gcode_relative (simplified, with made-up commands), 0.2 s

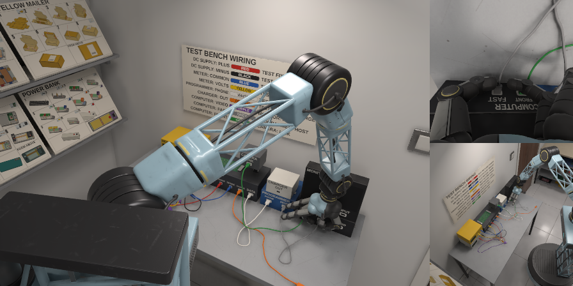R 595 -505 35, 19 4 -98, 27 96 9, 18, tips 0 -20 158, 30 125 156, 0 21 159, -30 124 158. Base. Camera -403 -237 975, 85 12 -52, 15 -99 2

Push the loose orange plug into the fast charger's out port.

G91 G1 X0.0 Y0.0 Z0.0 A0.0 B0.0 C0.0 S22.4
M100 (thumb) 0.0 1.2 0.3
M100 (middle) 0.0 -1.5 0.3
